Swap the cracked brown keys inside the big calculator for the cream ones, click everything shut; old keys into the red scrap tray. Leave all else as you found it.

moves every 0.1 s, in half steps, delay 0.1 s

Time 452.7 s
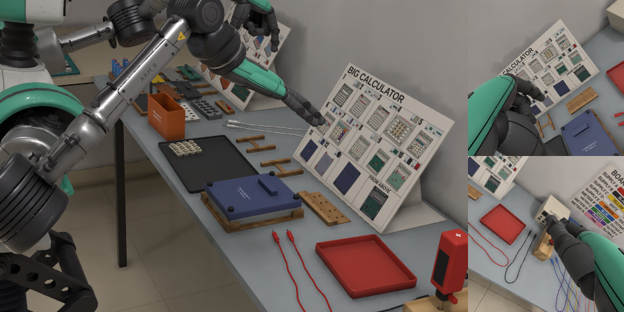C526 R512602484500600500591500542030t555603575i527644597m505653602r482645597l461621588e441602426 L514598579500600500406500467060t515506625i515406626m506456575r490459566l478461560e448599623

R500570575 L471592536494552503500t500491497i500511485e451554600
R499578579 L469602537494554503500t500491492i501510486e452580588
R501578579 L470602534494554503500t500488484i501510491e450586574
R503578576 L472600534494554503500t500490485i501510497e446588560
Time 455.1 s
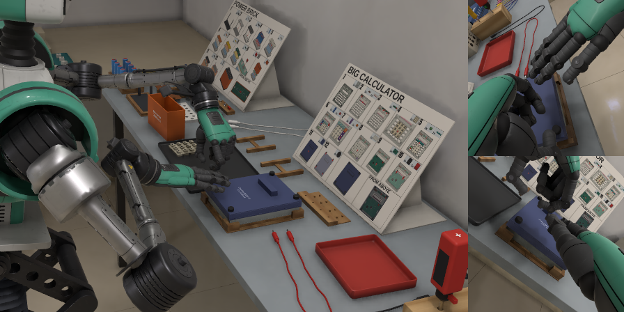C526 R482689575527595516582469548029t555604574i527644597m505653602r482645597l460621588e479666476 L494678603492599494443500582012t518472606i517434607m506456574r490460566l478461560e410649657

R447554495 L500500500
R460546487
R472534488e489506491
R487518494
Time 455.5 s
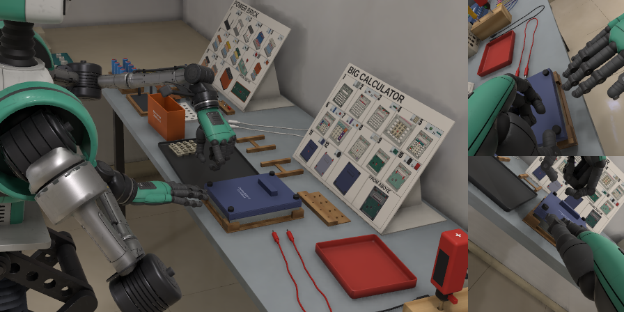C526 R471699575529594517581466548029t555604574i527644597m505653602r482645597l460621588e473672477 L494678603492599494443500582012t518472606i517434607m506456574r490460566l478461560e410649657

hold
R500500500
hold
R502502500 L500502500
R516520502 L506516499500502500500
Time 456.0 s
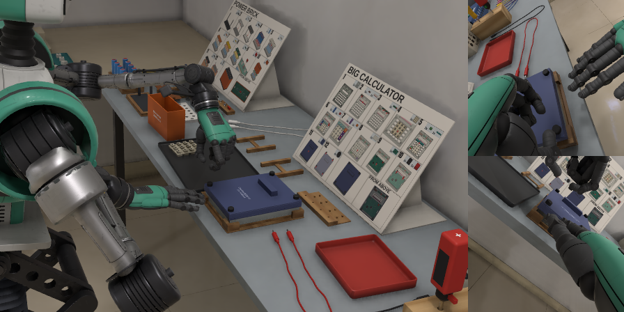C526 R470701574529594517581466548029t555604574i527644597m505653602r482645597l460621588e472673476 L494678603492599494443500582012t518472606i517434607m506456574r490460566l478461560e410649657

R529536506 L510530499
R536540509 L510534499500502502500
R536532509 L508528499
R531518508 L504516499500502500500
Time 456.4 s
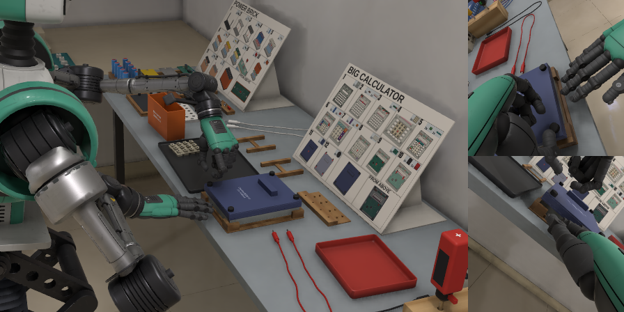C526 R477708576529594517581466548029t555604574i527644597m505653602r482645597l460621588e472672475 L496684603491599494444500583012t518472606i517434607m506456574r490460566l478461560e411651655

R523508509
R521506509
R525512509
R525518509m500503497e509494505 L506504503
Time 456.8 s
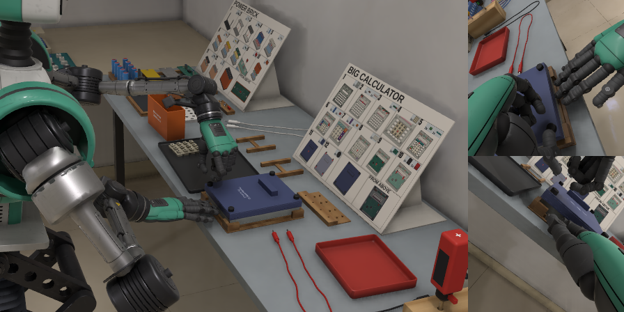C526 R479709577531593519580463548028t555604574i527644597m504651605r482645597l460621588e473672475 L495685603491599494445500583012t518472606i517434607m506456574r490460566l478461560e412652654

R527522508m500503496e511494507
R527524508e509494507
R527522508m500503496
R527520508m500503496
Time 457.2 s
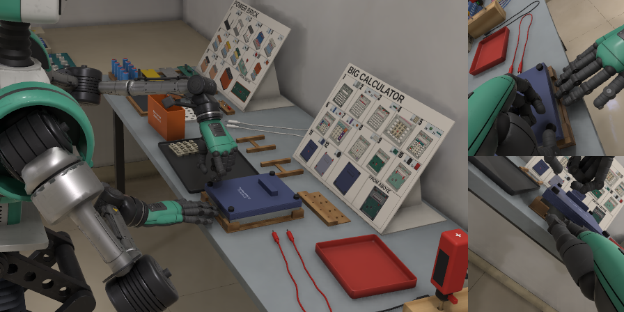C526 R480711577535591521578459546029t555604574i527644597m504652603r482645597l460621588e472672475 L495685603491599494445500583012t518472606i517434607m506456574r490460566l478461560e412652654

Rm501502498
hold
hold
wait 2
Rm502501499 L509504505
